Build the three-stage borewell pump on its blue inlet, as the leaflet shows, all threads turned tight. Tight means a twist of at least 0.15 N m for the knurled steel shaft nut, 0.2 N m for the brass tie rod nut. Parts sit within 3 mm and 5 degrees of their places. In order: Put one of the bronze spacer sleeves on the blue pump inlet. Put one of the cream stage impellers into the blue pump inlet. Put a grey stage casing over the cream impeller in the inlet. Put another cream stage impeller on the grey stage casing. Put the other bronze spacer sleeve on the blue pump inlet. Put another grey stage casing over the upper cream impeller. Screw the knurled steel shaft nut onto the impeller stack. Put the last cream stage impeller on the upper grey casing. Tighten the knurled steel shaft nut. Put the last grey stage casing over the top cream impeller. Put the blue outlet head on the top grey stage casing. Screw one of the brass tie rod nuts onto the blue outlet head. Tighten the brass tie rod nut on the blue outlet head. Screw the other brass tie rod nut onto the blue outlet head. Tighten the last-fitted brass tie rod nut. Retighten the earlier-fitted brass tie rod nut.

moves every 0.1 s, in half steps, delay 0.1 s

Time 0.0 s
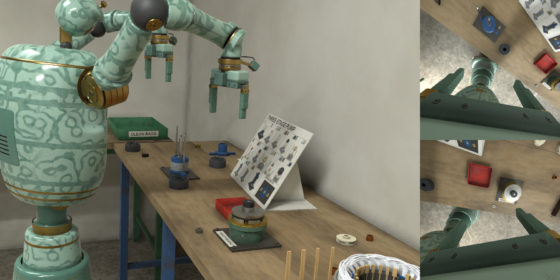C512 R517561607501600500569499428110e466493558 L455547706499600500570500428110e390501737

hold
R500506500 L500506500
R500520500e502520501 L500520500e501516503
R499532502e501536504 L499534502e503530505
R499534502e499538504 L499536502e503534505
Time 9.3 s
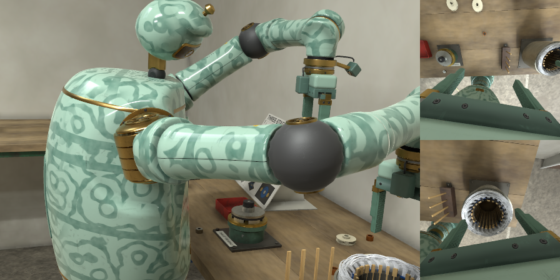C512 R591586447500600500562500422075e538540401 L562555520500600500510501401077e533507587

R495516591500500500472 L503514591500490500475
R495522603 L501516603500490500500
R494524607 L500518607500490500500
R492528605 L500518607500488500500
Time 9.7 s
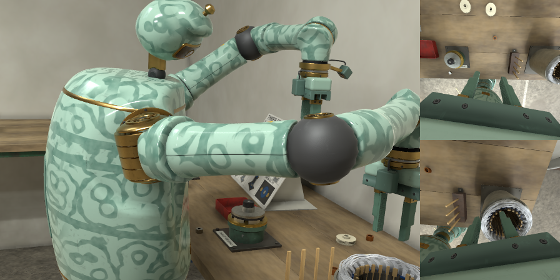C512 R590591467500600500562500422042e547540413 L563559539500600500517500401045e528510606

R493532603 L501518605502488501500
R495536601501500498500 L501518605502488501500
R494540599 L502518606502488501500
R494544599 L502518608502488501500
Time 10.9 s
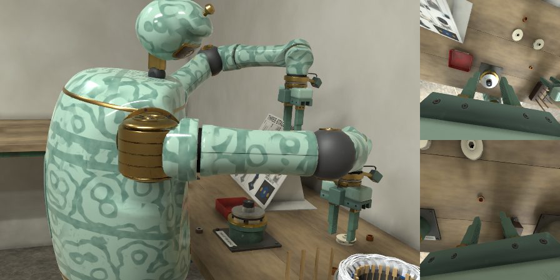C512 R587622530499600499562500421042e558558468 L565571604500600499540500409045e502525640

R500572521
R501554504
R503530499
R501512498
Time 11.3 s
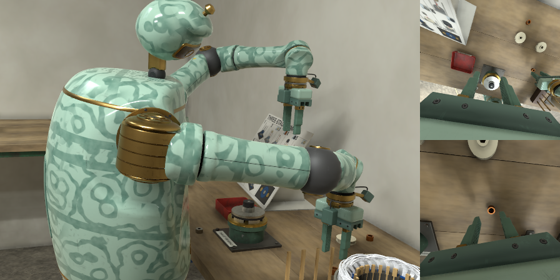C512 R587635535500600499562500421042e556565472 L565571606500600500541500409045e502525640

L498498499
hold
hold
hold
hold
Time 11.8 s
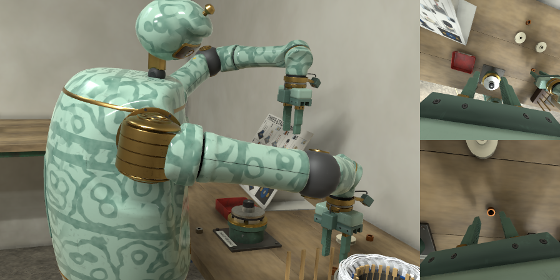C512 R587636535500600500562500421042e556566472 L565571606500600500541500409045e502525640

hold
hold
hold
L498498499
hold
L498498499
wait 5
R500508500
R503518499503498499500
R503528499
R501532498
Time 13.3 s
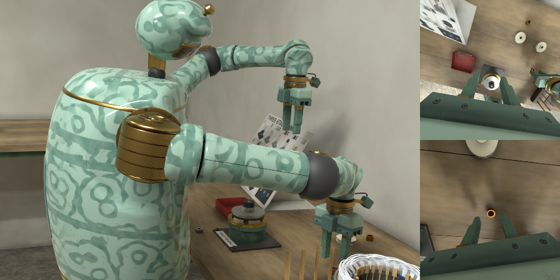C512 R588640534500600501562500422042e556568472 L565571606500600500541500409045e502525640

R501528498
R500520500
R498510499
R498504499
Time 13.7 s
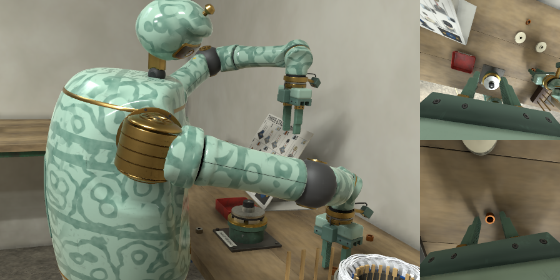C512 R588644534500600501562500422042e555571473 L565571606500600500541500409045e502525640

hold
R500498500500500500460
R500498500500500500460
R498498499500500500478
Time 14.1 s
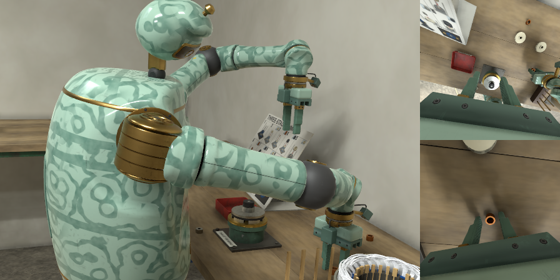C512 R588645534500600501562500422019e555571473 L565571606500600500541500409045e502525640

hold
hold
hold
R500484500500496500500 L508510496500494500500
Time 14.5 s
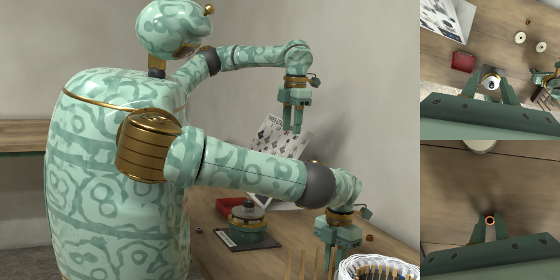C512 R588645534500600501562500422019e555571473 L565571606500600500541500409045e502525640

R499466497500492500500 L518524491500486500500
R493440487500486500500 L533546483500476500500
R487422475500478500500 L546564479501470498500
R475420459499474502500 L554574475501464498500
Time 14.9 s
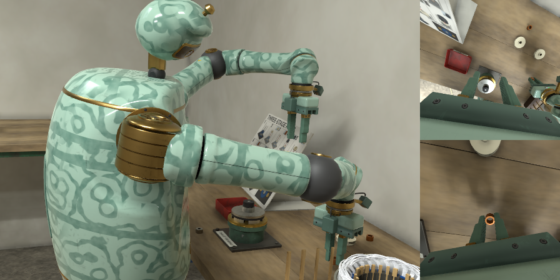C512 R587633532501600501571500429019e558564467 L572580603500600501555501416045e509528637

R466422443499474502500 L556580474501462498500
R460428433499476502500 L559582472500460500500
R458434428497476501500 L559580472499460497500
R456438427497474501500 L558580474499460497500
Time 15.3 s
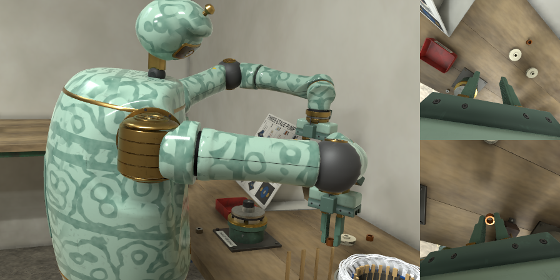C512 R579617518502600501583499444019e559554449 L585598597499600500577501436045e521536631

R454440427499474504500 L558582474501460498500
R453444422499474504500 L559582472501462498500
R452448420497474501500 L558580474501462498500
R450452419497476501500 L558580474501460498500
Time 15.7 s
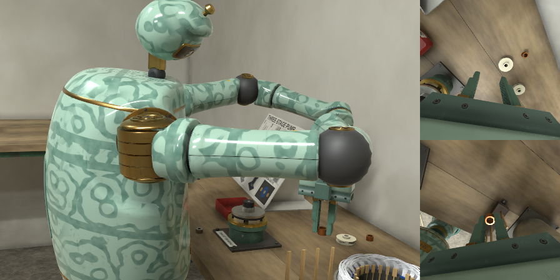C512 R569605502501600501592499461019e556546431 L598616591499600500592501461045e533546620

R450454419499476502500 L556580476501462496500
R450458419499476502500 L541574482501466496500
R453464424497478503500 L524562489501472498500
R464474442497482503500 L511542497499482497500
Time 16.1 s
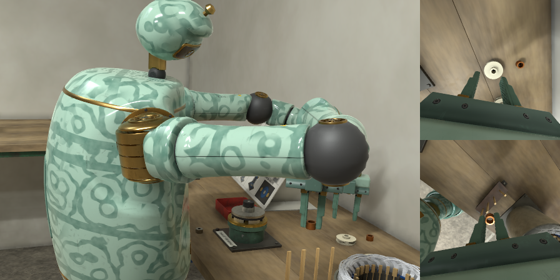C512 R558596485501600501597499478019e548542414 L607632587499600501599501486045e541558608

R478484464499488502500 L502524501499490497500
R488492484 L500510500
R495496494
hold
